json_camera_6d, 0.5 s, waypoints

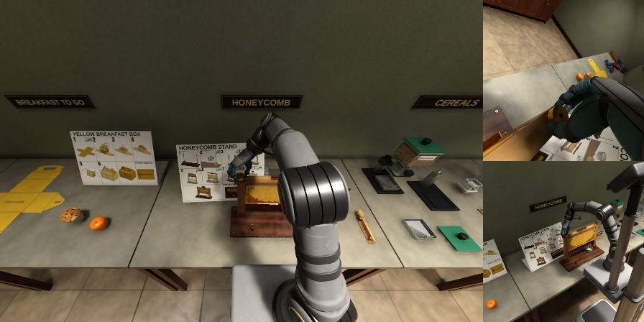R -3 55 627, -2 72 69, -95 20 -23, 21, tips 13 24 104, 20 57 105, 5 58 105. Base. Head 0 45. Camera 784, 0 -71 -71
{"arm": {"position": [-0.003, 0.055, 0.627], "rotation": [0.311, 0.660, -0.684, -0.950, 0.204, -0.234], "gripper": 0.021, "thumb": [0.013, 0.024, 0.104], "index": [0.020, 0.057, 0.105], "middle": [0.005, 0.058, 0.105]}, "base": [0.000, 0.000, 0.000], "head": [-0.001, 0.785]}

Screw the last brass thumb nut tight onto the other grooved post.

{"arm": {"position": [-0.006, 0.054, 0.627], "rotation": [-0.094, 0.702, -0.706, -0.996, -0.066, 0.066], "gripper": 0.005, "thumb": [0.014, 0.039, 0.099], "index": [0.019, 0.050, 0.103], "middle": [0.005, 0.049, 0.102]}, "base": [0.000, 0.000, 0.000], "head": [-0.002, 0.784]}
